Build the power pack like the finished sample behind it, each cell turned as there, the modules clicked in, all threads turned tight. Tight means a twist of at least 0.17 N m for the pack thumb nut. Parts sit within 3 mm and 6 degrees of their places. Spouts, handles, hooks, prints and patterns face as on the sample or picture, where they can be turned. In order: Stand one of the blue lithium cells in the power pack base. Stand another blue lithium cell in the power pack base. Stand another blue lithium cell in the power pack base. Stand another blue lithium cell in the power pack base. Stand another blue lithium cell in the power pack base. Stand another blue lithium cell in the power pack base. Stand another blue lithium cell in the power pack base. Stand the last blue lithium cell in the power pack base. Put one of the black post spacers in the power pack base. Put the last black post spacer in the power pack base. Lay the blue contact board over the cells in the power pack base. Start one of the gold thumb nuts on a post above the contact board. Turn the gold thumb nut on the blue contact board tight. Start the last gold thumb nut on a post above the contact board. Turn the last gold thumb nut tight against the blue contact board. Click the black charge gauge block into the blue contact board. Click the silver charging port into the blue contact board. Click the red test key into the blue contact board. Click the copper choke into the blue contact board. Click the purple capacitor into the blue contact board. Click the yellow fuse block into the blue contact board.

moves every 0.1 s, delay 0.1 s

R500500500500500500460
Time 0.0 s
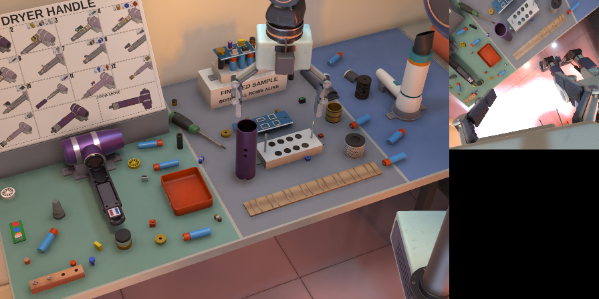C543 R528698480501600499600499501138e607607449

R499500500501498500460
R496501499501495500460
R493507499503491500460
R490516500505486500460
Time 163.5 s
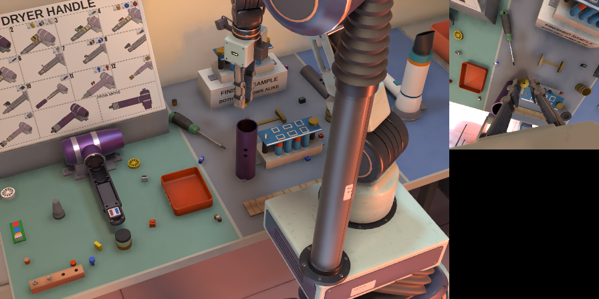C543 R514743548499600499550501587022e534614485

R510500491500481500500
R509501492500481500500
R509502492500481499500
R509501491499481499500
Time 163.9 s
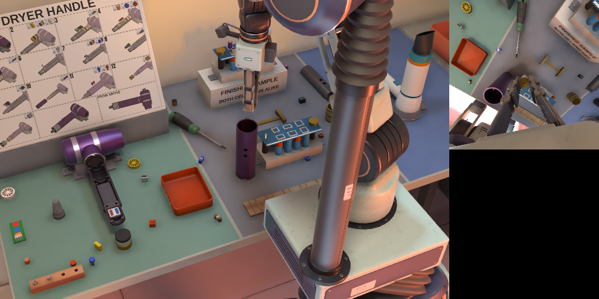C543 R518743545499600500523501597022e539612484

R509502491499481500500
R509503492500481500500
R509504493500482500500
R508504492500482500500
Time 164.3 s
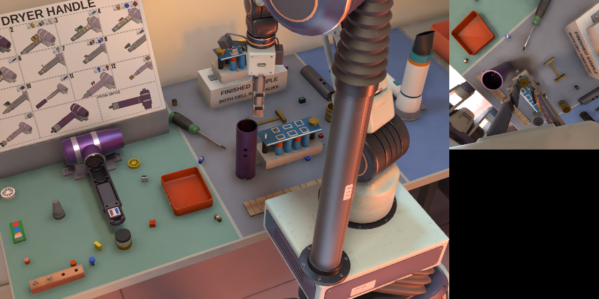C543 R522744541500600499494501600022e543611483

R508506493500481500500
R507507493500481500500
R506509494500482500500
R505510496500481499500
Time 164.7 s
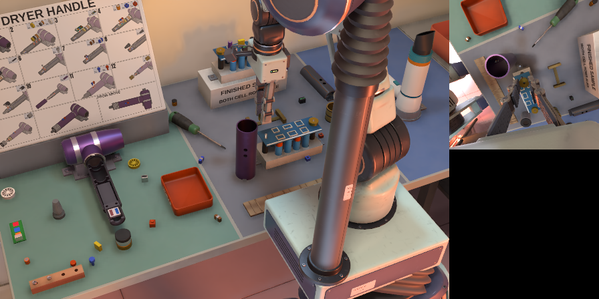C543 R525746538500600499466501594022e545610483

R504511497500482499500
R502512498500485500500
R501512499500488500500
R500508500500493500500
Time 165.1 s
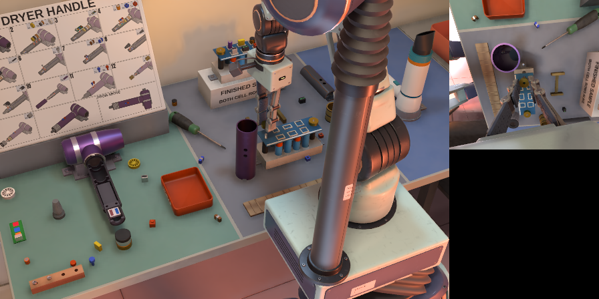C543 R527751536501600499443501582022e545611486

R500505500
hold
hold
hold
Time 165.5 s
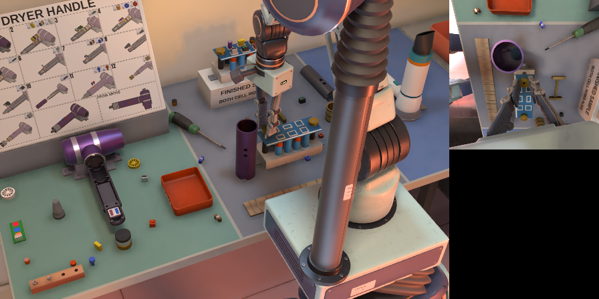C543 R527754536501600499438501578022e545612488

hold
R500500500
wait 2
R500503499
R500505499500500501500
R500504500e497501502
R501503500
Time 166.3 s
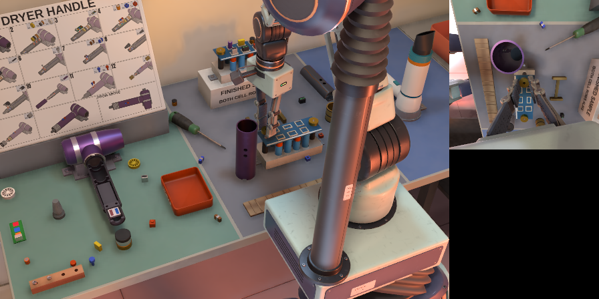C543 R527755536500600499438501578022e545613489

R500504500
R500506500
hold
hold
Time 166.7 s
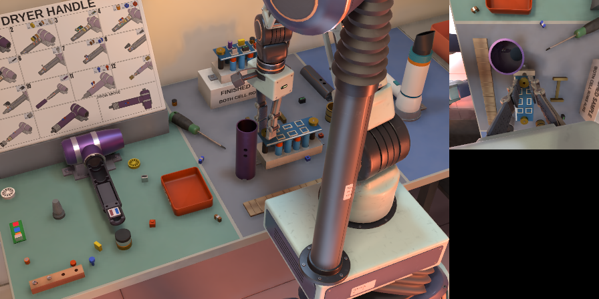C543 R527757536500600499438501578022e543613490

hold
R500500500
hold
R500502500
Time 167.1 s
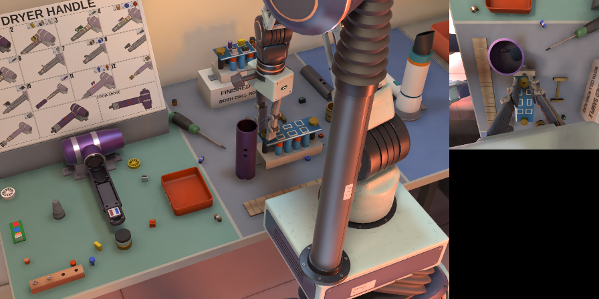C543 R527757536500600499438501578022e543613490

R500504500500504500500
R500503501500523500500
R500501501500543500500
R500501501500553500500
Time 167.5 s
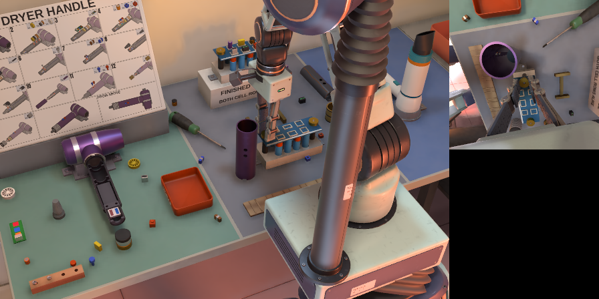C543 R527758536500600499458501591022e542614491

R500501501500555500500
R500501501500555499500e482504493
R500501501499555500500
R501501501499554500500
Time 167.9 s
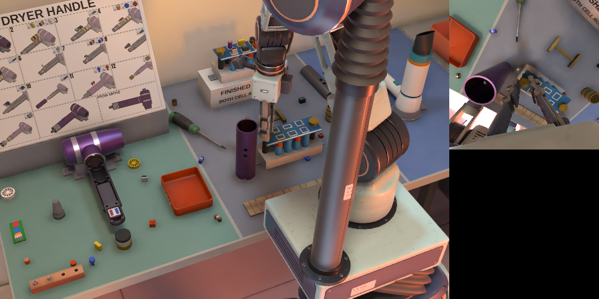C543 R527758536500600499538501592022e536615488

R501501501499555500500e481506493
R501501501499555500500
R501501500499555500500
R501501500499554500500
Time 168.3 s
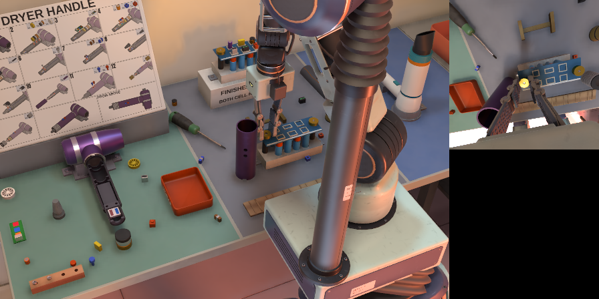C543 R527758536500600499594501533022e529617485

R501501500499554500500
R501501500499554500500e478509493
R501501500499556500500
R501501500500556500500
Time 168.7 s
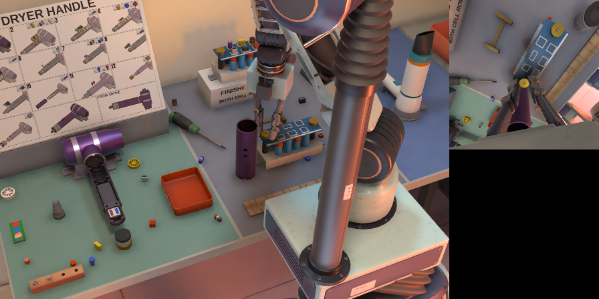C543 R527758536500600499588500453022e521620481

R501501500500554499500
R501501500499554499500
R501501500500556500500e477516491
R501501500500555499500
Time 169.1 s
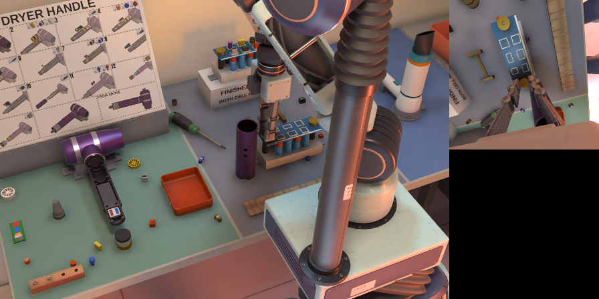C543 R527758536499600499526499403022e513624478

R500501500499555499500
R500501500499556499500
R500501500499555499500
R500501500499554500500e479521494
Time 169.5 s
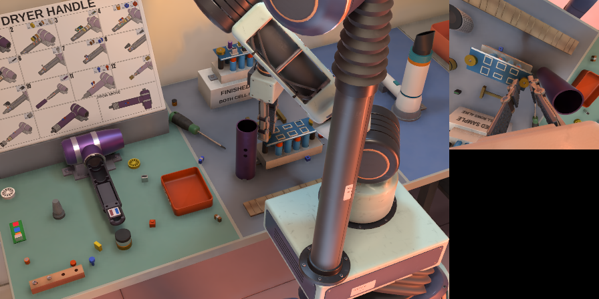C543 R527758536500600499445499416022e503631474

R500501500499555500500
R500501500499556500500
R500501500499553500500
R500501500499551500500e486519497
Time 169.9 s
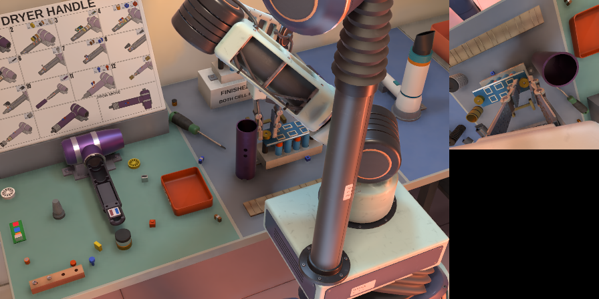C543 R527758536500600499401500484022e495639471

R500501501499545500500
R500501501500527500500
R500501500500509500500
hold
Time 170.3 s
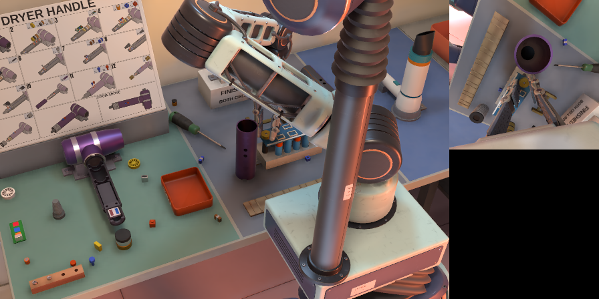C543 R527758536500600499407500536022e491645469

R501501500500500500500
R501501500500500500510
R500501500500500500507
R500501500
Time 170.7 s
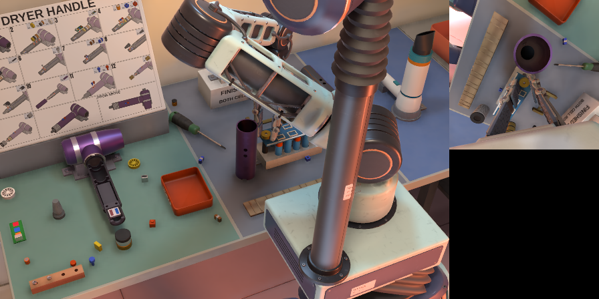C543 R528758536500600499407500536030e491645469

hold
R500500500500496500500
R500499500500477500500
R500499500500456500500e510487504
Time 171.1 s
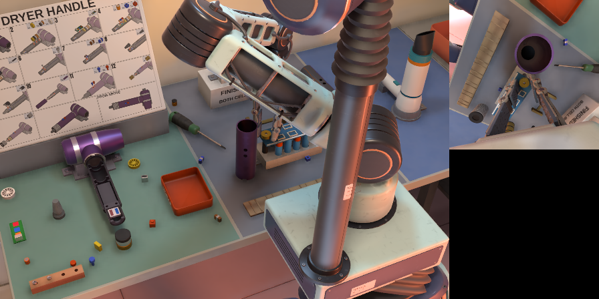C543 R528759536500600499405500530030e491645470

R500499501500446500500
R500500500500445500500
R501500500500446500500e515483506
R500500500500446500500
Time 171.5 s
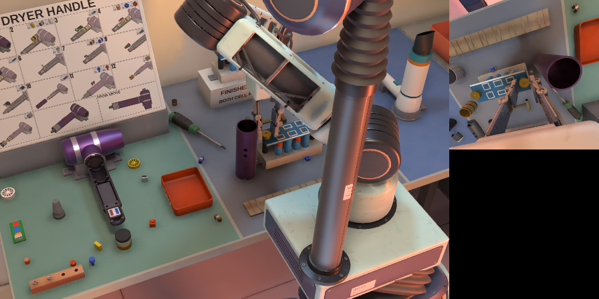C543 R527758536500600498412499453030e497638472

R500500500500445501500
R500499500500445501500e518483507
R500499500500445500500
R500500500501446500500
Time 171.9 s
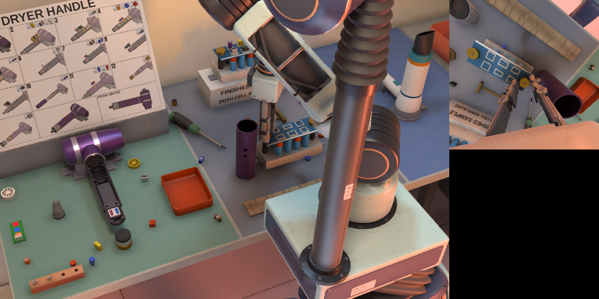C543 R528758536500600498476498403030e504631475

R500500501501446500500
R500500500500445500500e519487508
R500500500500445500500
R500500500500444500500
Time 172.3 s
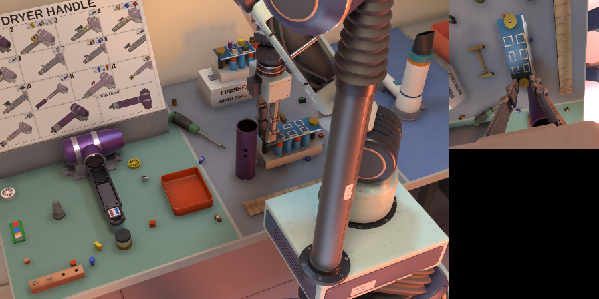C543 R527758536500600499555499416030e513624478

R500500500500446500500e519490508
R500500500500447501500
R500500500500446500500
R501499500500446500500e516494507
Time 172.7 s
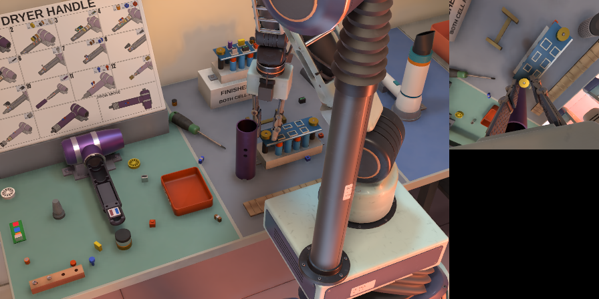C543 R527758536500600499599500484030e522619482

R500499500500445500500
R500500500500445500500
R500500500500445500500
R500500500500445500500
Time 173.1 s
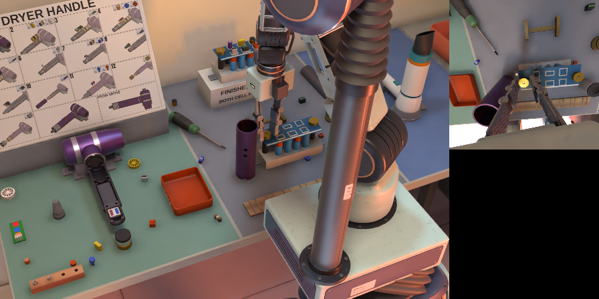C543 R527758536500600499578501562030e529616485

R500500500500446500500
R500500500500445501500e513498506
R500500500500445501500
R500500500500445500500
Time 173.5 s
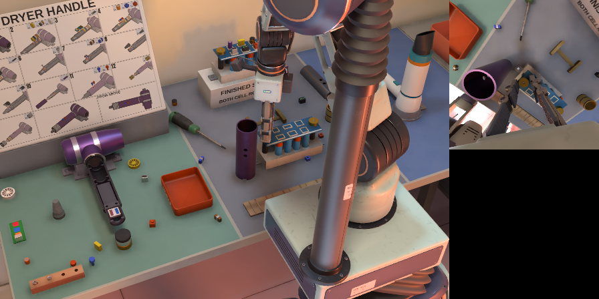C543 R527758536500600499506501600030e536615488

R500500500500446500500
R500500500500448500500
R500500500500457500500
R500500500500469500500
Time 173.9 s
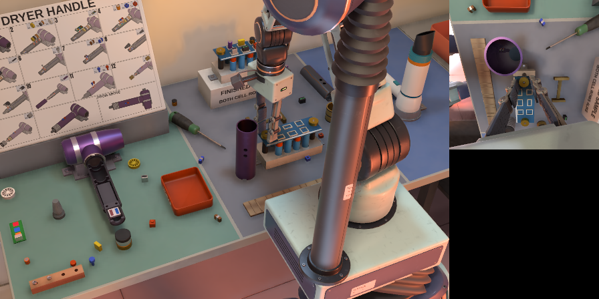C543 R527758536500600498433501574030e543614491

R500500500500484500500
hold
hold
R500500500500500500470
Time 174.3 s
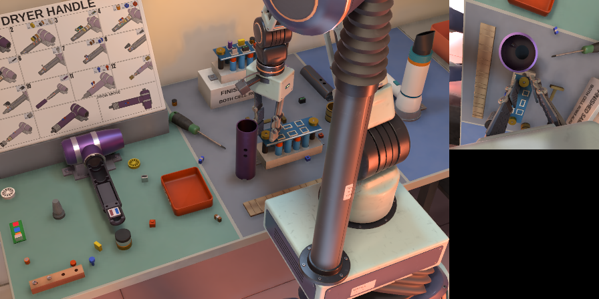C543 R527758536500600498419501559030e545614492

hold
hold
hold
hold
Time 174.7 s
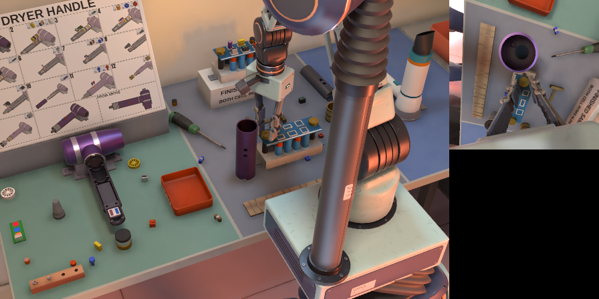C543 R527758536500600498419501559023e545614492

hold
R500500499500504500500
R500500499500523500500
R500500499500544500500
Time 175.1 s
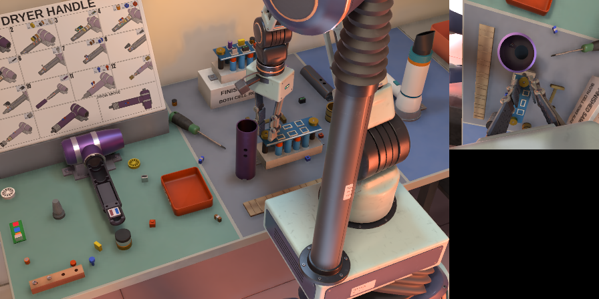C543 R527758536500600498424501565023e545614492

R500500500500553500500e485501493
R500500500500555500500
R500500500500554500500
R500500500500554500500
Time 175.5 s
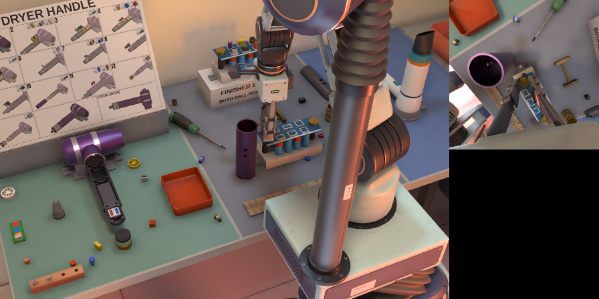C543 R528758536500600499492501600023e539614490

R500500500500555500500e483504493
R500500500500554500500
R500500501499555500500
R500500501499555500500
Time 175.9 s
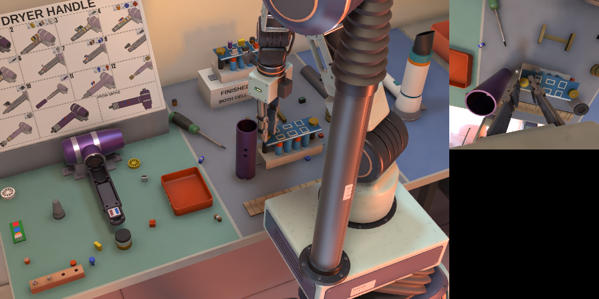C543 R527758536500600499568501573023e533616486

R500500501499554500500
R500500501500554500500e480507492
R500500501500555500500
R500500501500554500500
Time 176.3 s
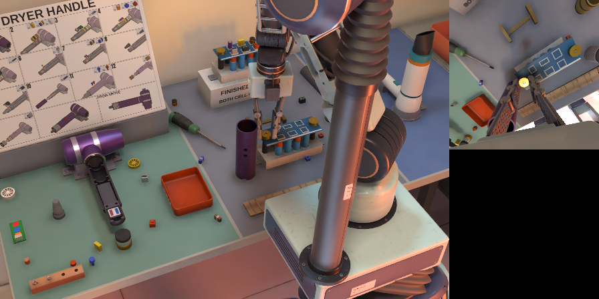C543 R527758536500600499600500499023e525618483

R501500501500554500500
R501500501499554500500
R501500501499555499500e477513491
R501500501500555499500
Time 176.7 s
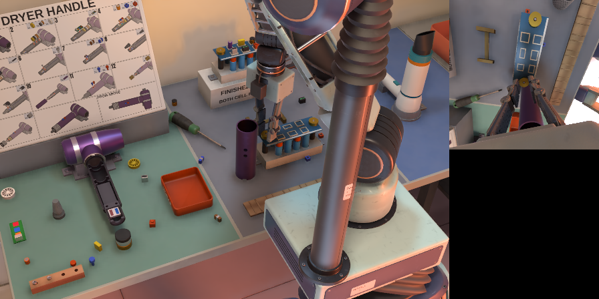C543 R527758536499600499566500425023e517621480

R501500501500554499500
R501500501499555499500e476517491
R501500500499555499500
R501500500499555499500
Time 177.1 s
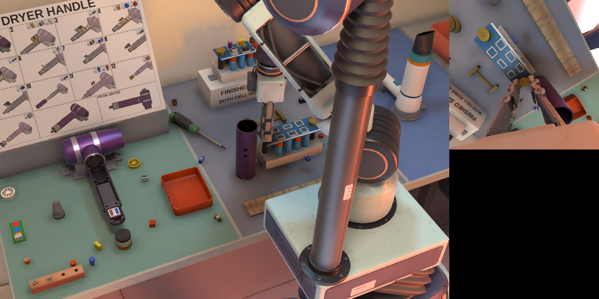C543 R527758536499600499490499400023e508627476

R501500500499555499500e478520493
R501500500499555500500
R501500500499554500500
R501500500499555500500e483520495
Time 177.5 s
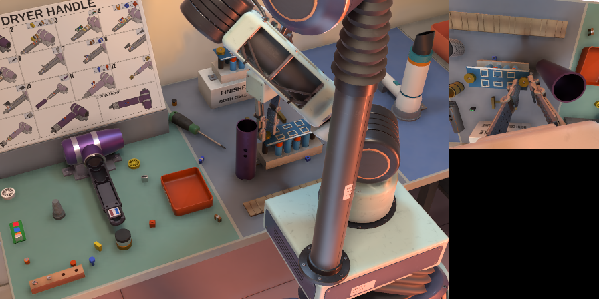C543 R527758536500600500420500440023e499635472

R501500499499555500500
R501500499499553500500
R501500499499542501500e490515498
R501500499499531501500
